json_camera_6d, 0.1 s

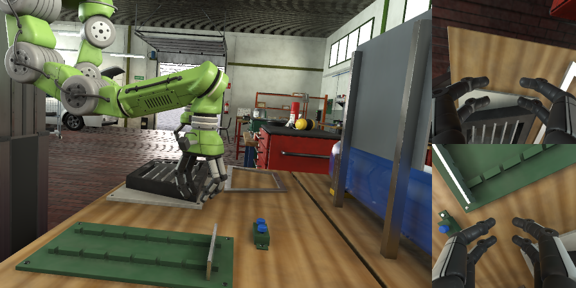R -39 113 732, -8 99 14, -89 -13 43, 28, tips 19 -22 146, 18 22 146, -18 22 147, -18 -22 147. L -126 0 1454, -8 99 12, 99 7 9, 46, tips 18 31 131, 18 -31 131, -18 -31 131, -18 31 131. Base. Camera 288, 8 -99 -12
{"right": {"position": [-0.039, 0.113, 0.732], "rotation": [-0.447, 0.086, -0.891, -0.891, -0.132, 0.434], "gripper": 0.028, "thumb": [0.019, -0.022, 0.146], "index": [0.018, 0.022, 0.146], "middle": [-0.018, 0.022, 0.147], "ring": [-0.018, -0.022, 0.147]}, "left": {"position": [-0.126, 0.000, 1.454], "rotation": [-0.077, -0.130, 0.988, 0.994, 0.068, 0.087], "gripper": 0.046, "thumb": [0.018, 0.031, 0.131], "index": [0.018, -0.031, 0.131], "middle": [-0.018, -0.031, 0.131], "ring": [-0.018, 0.031, 0.131]}, "base": [0.000, 0.000, 0.000]}

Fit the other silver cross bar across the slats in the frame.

{"right": {"position": [-0.025, 0.121, 0.678], "rotation": [-0.321, 0.094, -0.942, -0.944, -0.115, 0.310], "gripper": 0.028, "thumb": [0.019, -0.021, 0.146], "index": [0.018, 0.022, 0.146], "middle": [-0.018, 0.022, 0.147], "ring": [-0.018, -0.022, 0.147]}, "left": {"position": [-0.126, 0.000, 1.454], "rotation": [-0.077, -0.131, 0.988, 0.994, 0.069, 0.087], "gripper": 0.046, "thumb": [0.018, 0.031, 0.131], "index": [0.018, -0.031, 0.131], "middle": [-0.018, -0.031, 0.131], "ring": [-0.018, 0.031, 0.131]}, "base": [0.000, 0.000, 0.000]}
